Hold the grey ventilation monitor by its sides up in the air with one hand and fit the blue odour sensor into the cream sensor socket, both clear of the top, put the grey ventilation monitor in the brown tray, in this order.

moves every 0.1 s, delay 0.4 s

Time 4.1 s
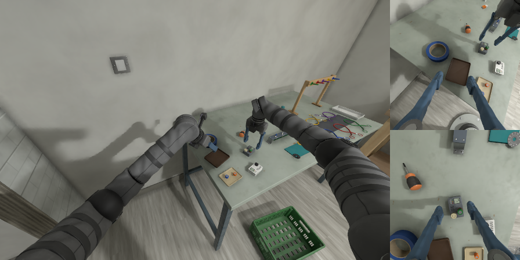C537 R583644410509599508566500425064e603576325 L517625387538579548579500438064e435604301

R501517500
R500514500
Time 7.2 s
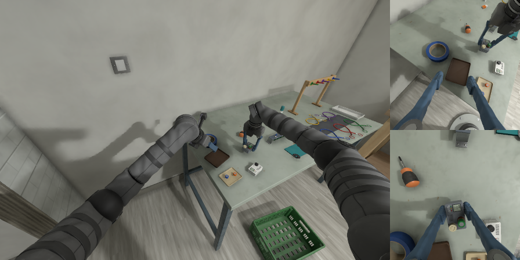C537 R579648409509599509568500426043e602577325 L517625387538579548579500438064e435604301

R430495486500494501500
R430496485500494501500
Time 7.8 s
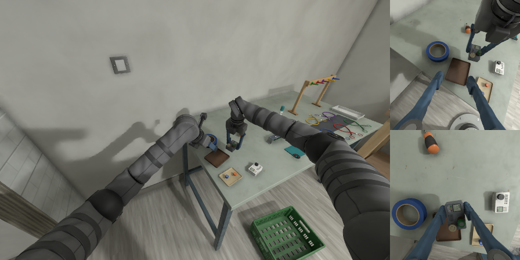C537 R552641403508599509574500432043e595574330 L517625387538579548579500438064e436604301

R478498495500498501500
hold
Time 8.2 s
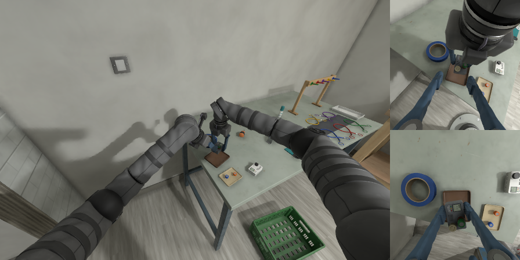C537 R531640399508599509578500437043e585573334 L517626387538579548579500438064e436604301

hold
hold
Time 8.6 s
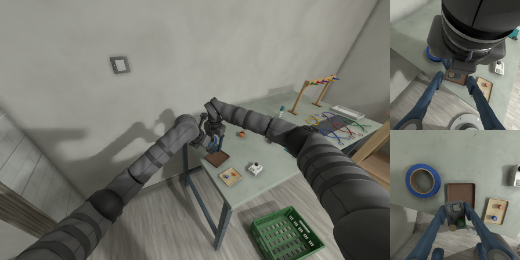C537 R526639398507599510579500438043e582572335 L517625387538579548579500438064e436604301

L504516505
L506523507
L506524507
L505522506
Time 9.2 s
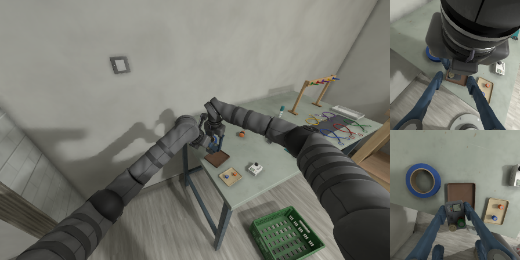C537 R526639398507599510579500438043e582572335 L517627387538579548579500438064e436604301

L502513503
hold
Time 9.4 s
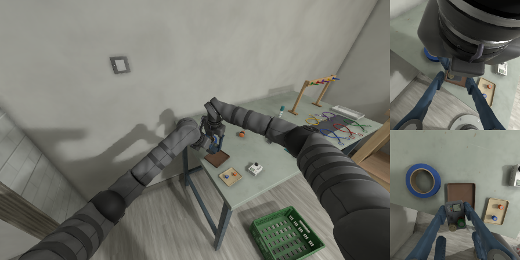C537 R526639398507599510579500438043e582572335 L518631388538579548578499438058e437605300

L501505501
hold
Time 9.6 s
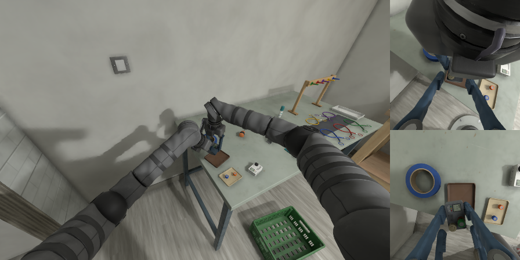C537 R526639398507599510579500438043e582572335 L519634389538579548578500438058e438605300

L500501500500500500460
L500500500500500500460
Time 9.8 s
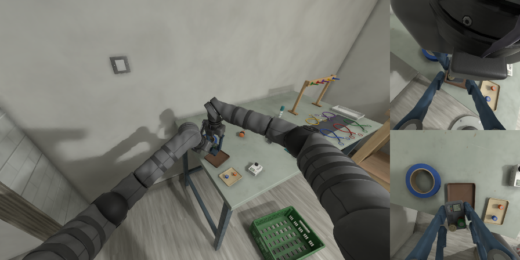C537 R526639398507599510579500438043e582572335 L519636390538579548579500438058e439606299

L500500500500500500460
hold
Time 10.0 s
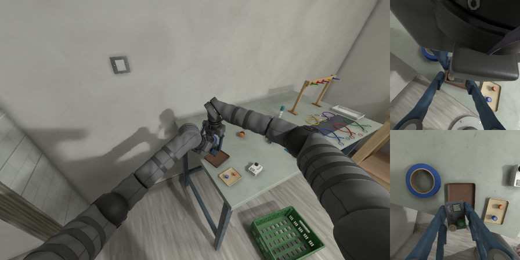C537 R526639398507599510579500438043e582572335 L519638390538579548579500438058e439606299

L500500500500500500460
L500500500500500500490
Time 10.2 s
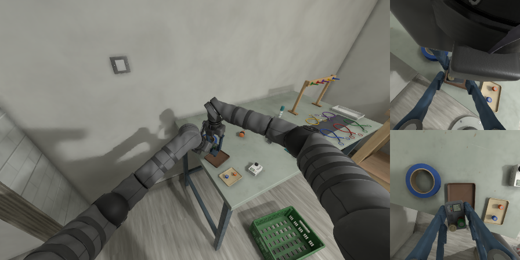C537 R526639398507599510579500438043e582572335 L520638390538579548579500438058e439606299

L500500500500500500490
L500500500500500500490
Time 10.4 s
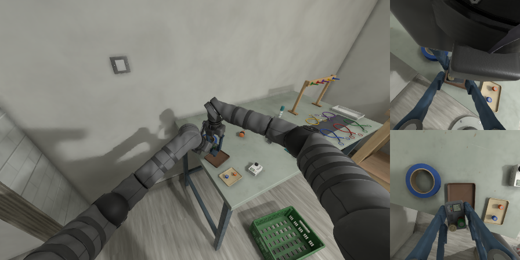C537 R526639398507599510579500438043e582572335 L520638390538579548579500438047e439606299

hold
hold
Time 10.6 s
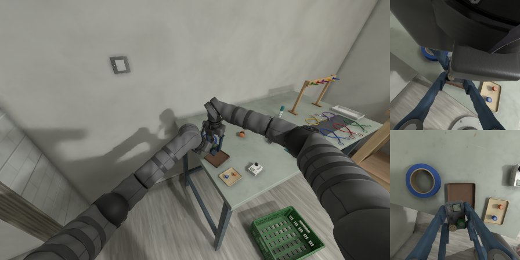C537 R526639398507599510579500438043e582572335 L520638390538579548579500438043e439606299

hold
hold
R500500500500500500514
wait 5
R501497502
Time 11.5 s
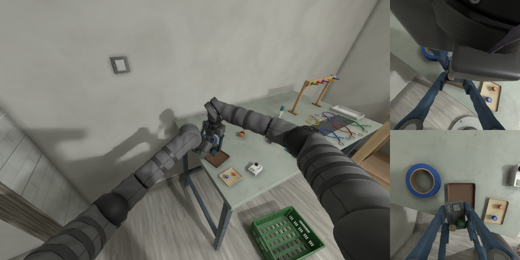C537 R526639398507599510579500438044e582572335 L520638390538579548579500438043e439606299

R503492504
R507482507500501500497
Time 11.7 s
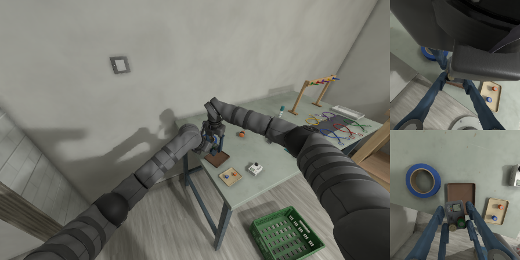C537 R526639398507599510579500438057e582572335 L520638390538579548579500438043e439606299

R513472510500503501500
R520469505501506504485
R528473494501511507500
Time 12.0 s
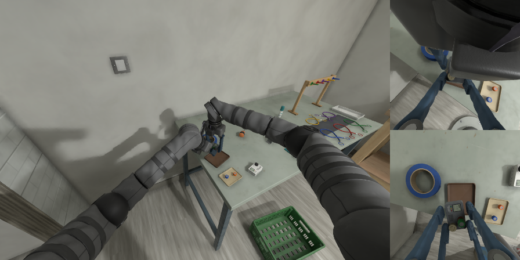C537 R526639398507599510579500438057e582572335 L520638390538579548579500438043e439606299

R532483479502515509487
R534494466502519511500
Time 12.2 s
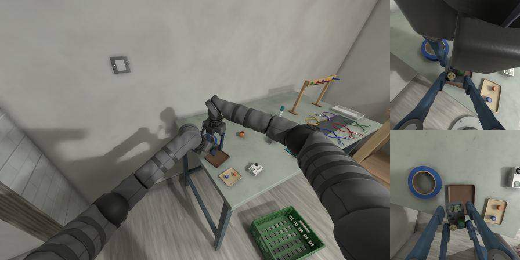C537 R527636399507599510578500438057e582571335 L520638390538579548579500438043e439606299

R529505455503522514497
R519514448503526516500
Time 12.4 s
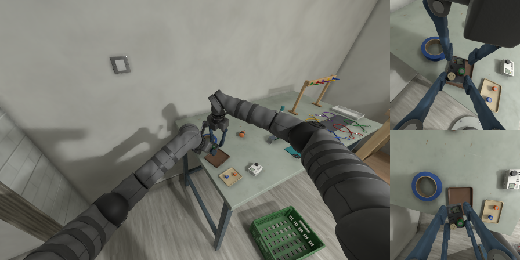C537 R530631400505599510576502435042e584568335 L520638390538579548578500438043e439606299

R508521443503528517500
R498525441503529518500
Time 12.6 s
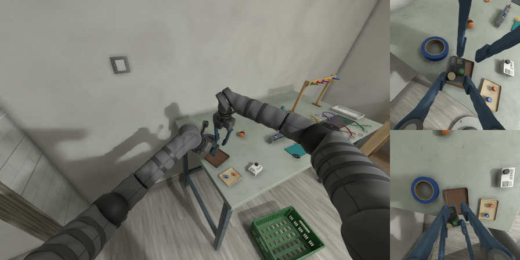C537 R535628397501599511570507429029e591568332 L520638390538579548578500438043e439606299

R491527441503528518500
R485528441503526517500
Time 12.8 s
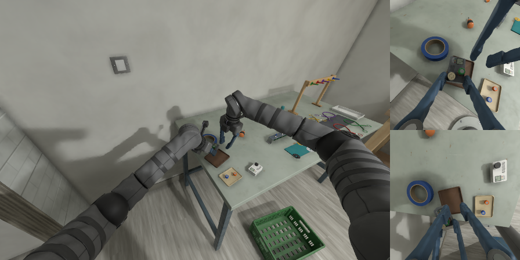C537 R540629390495599513560513421027e602571327 L520638390538579548578500438043e439606299

R481527442502525516500
R478527443502524516500
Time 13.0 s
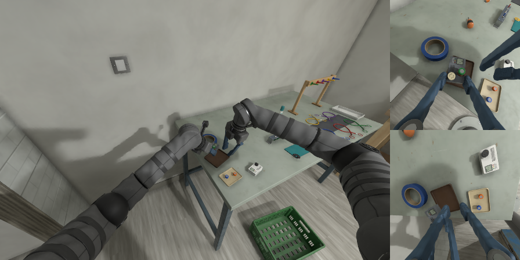C537 R541633381489598516546520414027e611576320 L519638390538579548578500438043e439606299

R479524448502522515500
R481521454502518512500
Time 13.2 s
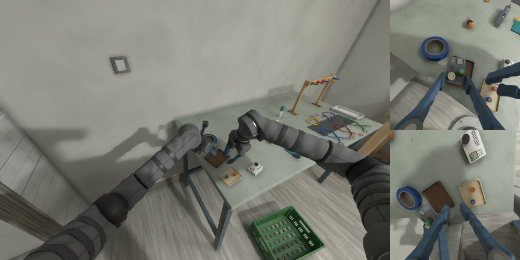C537 R540636374484597520534524409027e618581312 L520638390538579548578500438043e439606299

R486515466501513509500
R491509479
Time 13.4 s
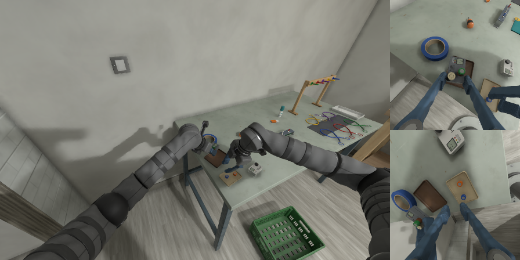C537 R537640365478595524519528406027e622585306 L520638390538579548578500438043e439606299

R496504490
hold
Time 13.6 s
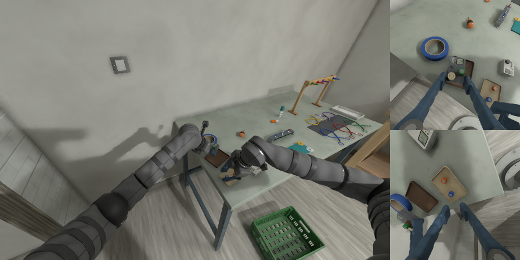C537 R534645357474592528505531405027e625589300 L520638390538579548578500438043e439606299

hold
hold
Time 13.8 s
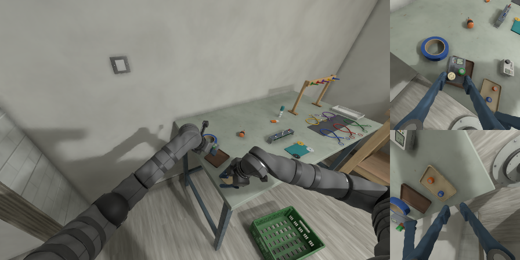C537 R531648350471590532493532405027e627592296 L520638390538579548578500438043e439606299

hold
hold
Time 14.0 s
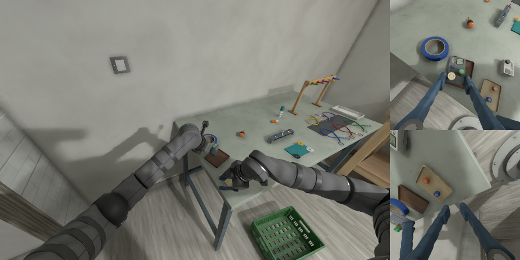C537 R531648348471590533491532405027e627593295 L520638390538579548579500438043e439606299

R506503512496493492500
R513504523491485484500
R518504532486478478500
R521502533483474475500
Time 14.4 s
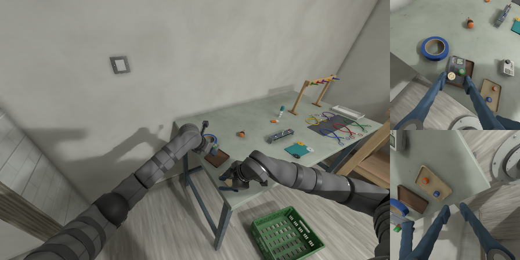C537 R531648348470590532491531405027e627593295 L520638390538579548579500438043e439606299

R521499529482473477500
R519498524483476480500
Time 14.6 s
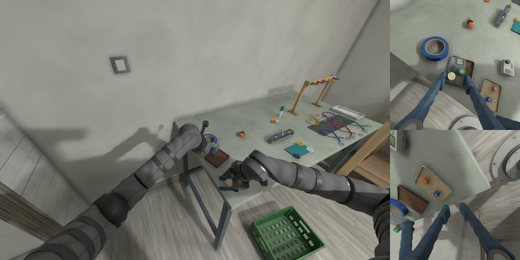C537 R531649348471590531493531405027e627593296 L520638390538579548579500438043e439606299

R514497516488483487500
hold
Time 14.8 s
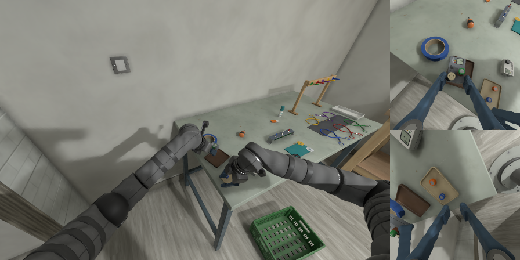C537 R534650353479595523506525403027e623591302 L520638390538579548579500438043e439606299

hold
hold
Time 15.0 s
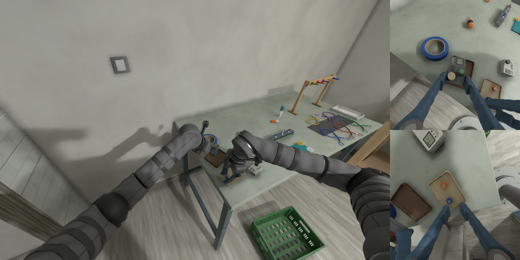C537 R537650358489599511523514404027e617588310 L520638390538579548579500438043e439606299

hold
hold
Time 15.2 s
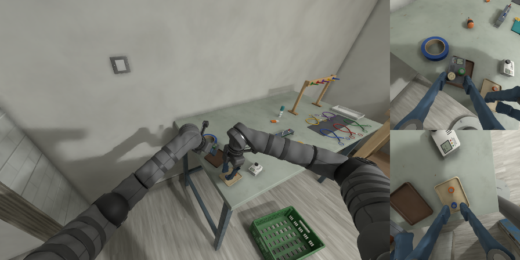C537 R540650361497600502535503406027e612584316 L520638390538579548579500438043e439606299

hold
R500507500
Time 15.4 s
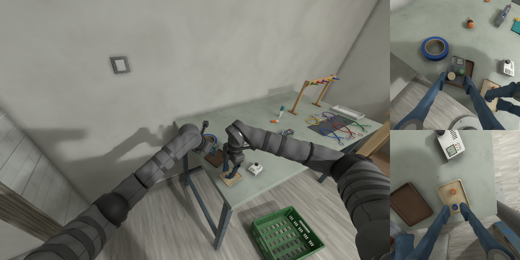C537 R540649362499600500538500407027e611583317 L520638390538579548579500438043e439606299

R500513500
R500517500
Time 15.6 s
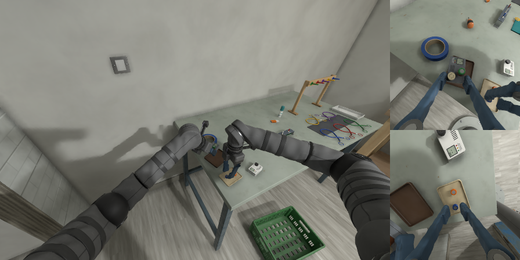C537 R540649362500600500538500408027e611583317 L520638390538579548578500438043e439606299

R500516500
R500513500
R500509500
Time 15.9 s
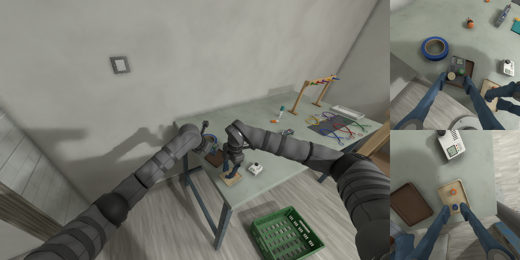C537 R540650362500600500538500408027e611583317 L520638390538579548579500438043e439606299

R500505500
R500503500
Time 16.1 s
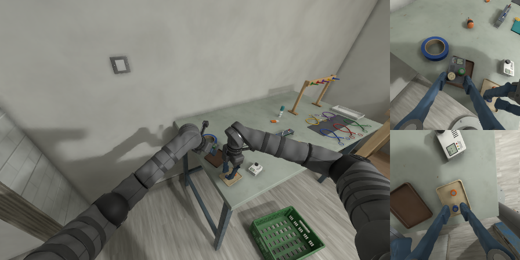C537 R540652362500600500538500408027e611585317 L520638390538579548579500438043e439606299

hold
R500501500500500500473
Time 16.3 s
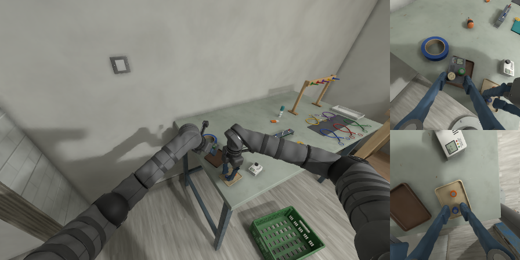C537 R540655362500600500538500408027e610586317 L520638390538579548579500438043e439606299

R500500500
hold
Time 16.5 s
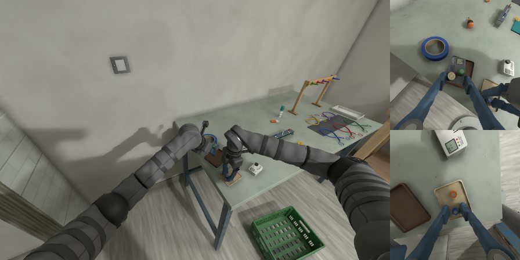C537 R540656362500600500538500408027e610586316 L520638390538579548579500438043e439606299

hold
hold
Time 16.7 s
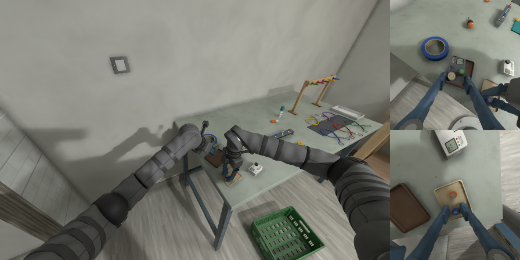C537 R540656362500600500538500408027e610586316 L520638390538579548579500438043e439606299

hold
hold
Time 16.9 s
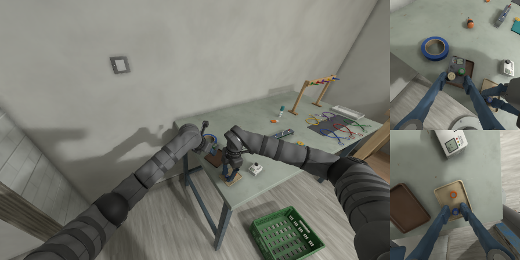C537 R540656362500600500538500408025e610586316 L520638390538579548579500438043e439606299

hold
R500494500
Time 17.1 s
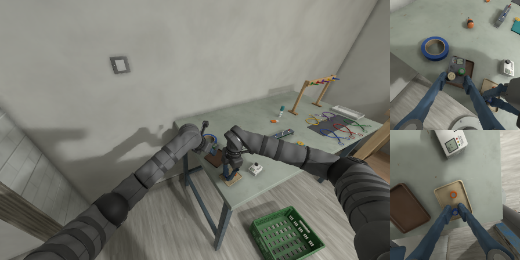C537 R540656362500600500538500408015e610586316 L520638390538579548579500438043e439606299

R500487501500501500500
R499475504500504500500
R497466508500509500500
R496460513500513500500
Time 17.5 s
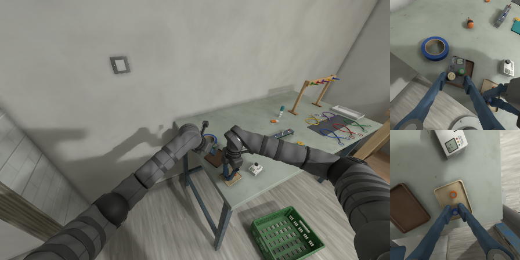C537 R540656362500600500538500408015e610586316 L520638390538579548579500438043e439606299

R494457519500515500500
R492457528500517500500
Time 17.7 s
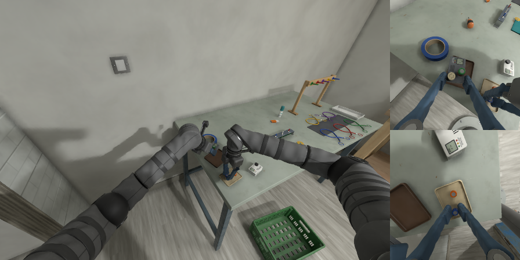C537 R540654362500600500538500407015e610586317 L520638390538579548579500438043e439606299

R489459536500518500500
R487461544500519500500
